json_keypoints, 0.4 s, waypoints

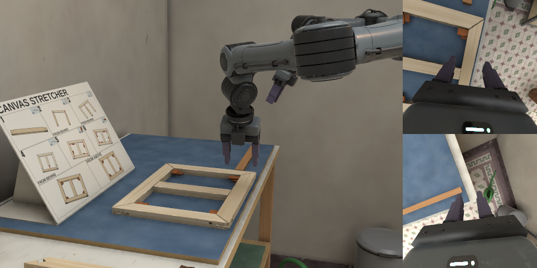R 578 -210 182, 42 4 -90, 9 -100 0, 32. L 433 315 108, 12 -35 -93, -95 -31 0, 63. Base. Camera -83 1345 460, 51 -82 -24, -85 -53 1
{"right": {"points": [526.9, -214.7, 290.6, 575.4, -184.0, 182.1, 580.1, -236.0, 182.0]}, "left": {"points": [419.2, 357.1, 220.0, 393.8, 302.2, 108.4, 472.4, 328.0, 108.5]}, "base": [0.0, 0.0, 0.000]}

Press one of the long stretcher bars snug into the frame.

{"right": {"points": [526.6, -214.5, 291.1, 575.0, -183.7, 182.6, 579.7, -235.6, 182.4]}, "left": {"points": [422.3, 354.1, 216.9, 394.8, 299.7, 105.5, 474.3, 322.8, 105.4]}, "base": [0.0, -0.1, 0.000]}
